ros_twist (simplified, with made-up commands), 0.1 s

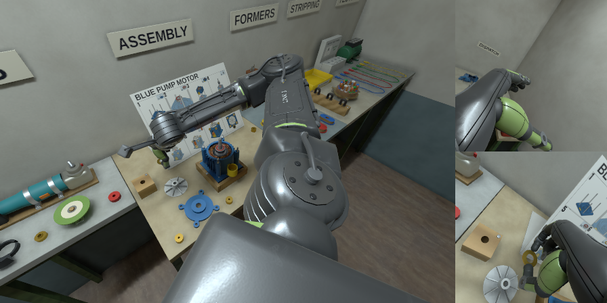R 438 -379 936, 1 0 -100, 88 -48 1, 14, tips 17 26 107, 17 66 109, 6 45 65, -10 41 58, -22 41 52. L 433 335 1412, 95 -26 -16, -30 -91 -29, 96, tips 15 12 123, 21 -106 124, 4 -106 125, -13 -107 122, -28 -104 102. Base. Head -65 45. Camera 56 -73 1428, 30 -64 -71, -91 -43 0

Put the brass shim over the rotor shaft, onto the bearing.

right_twist: {linear: {x: -0.188, y: -0.161, z: 0.091}, angular: {x: -0.02, y: 0.01, z: 0.12}}
right_gripper: {position: 0.000}
right_thumb: {thumb_x: 0.000, thumb_y: 0.000, thumb_z: 0.000}
right_index: {index_x: 0.000, index_y: 0.000, index_z: 0.000}
right_middle: {middle_x: 0.000, middle_y: 0.000, middle_z: 0.000}
right_ring: {ring_x: 0.000, ring_y: 0.000, ring_z: 0.000}
right_little: {little_x: 0.000, little_y: 0.000, little_z: 0.000}
left_twist: {linear: {x: -0.003, y: -0.003, z: 0.002}, angular: {x: 0.00, y: 0.00, z: 0.00}}
left_gripper: {position: 0.096}
left_thumb: {thumb_x: 0.000, thumb_y: 0.000, thumb_z: 0.000}
left_index: {index_x: 0.000, index_y: 0.000, index_z: 0.000}
left_middle: {middle_x: 0.000, middle_y: 0.000, middle_z: 0.000}
left_ring: {ring_x: 0.000, ring_y: 0.000, ring_z: 0.000}
left_little: {little_x: 0.000, little_y: 0.000, little_z: 0.000}
cmd_vel: {linear: {x: 0.000, y: 0.000}, angular: {z: 0.00}}
head: {pan: 0.00, tilt: 0.00}
